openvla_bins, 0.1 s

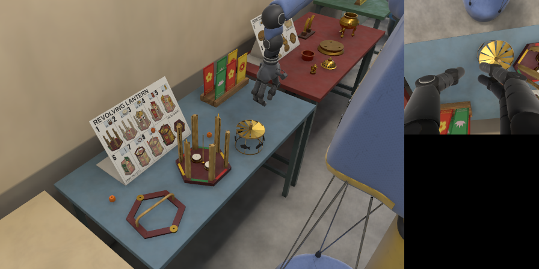R 278 -158 1504, 1 77 64, -77 42 -48, 29, tips 0 -26 176, 15 25 178, -15 25 177. Base. Camera 1078, 0 -76 -65

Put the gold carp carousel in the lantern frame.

118 140 124 129 121 123 44 128 128 128 128 128 128 128 128 128 128 128 128
